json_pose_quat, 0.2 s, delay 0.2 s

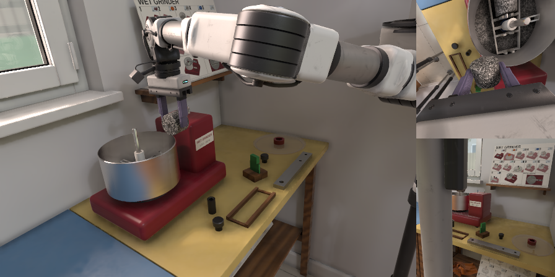R 765 0 266, 0 0 -100, 94 -34 0, 57. Base. Camera 447 638 498, 31 -87 -38, -95 -30 -8
{"arm": {"position": [0.765, 0.000, 0.266], "rotation": [0.000, -0.818, -0.576, 0.001], "gripper": 0.057}, "base": [0.000, 0.000, 0.000]}

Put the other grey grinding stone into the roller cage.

{"arm": {"position": [0.832, -0.007, 0.212], "rotation": [0.000, -0.818, -0.576, -0.001], "gripper": 0.045}}
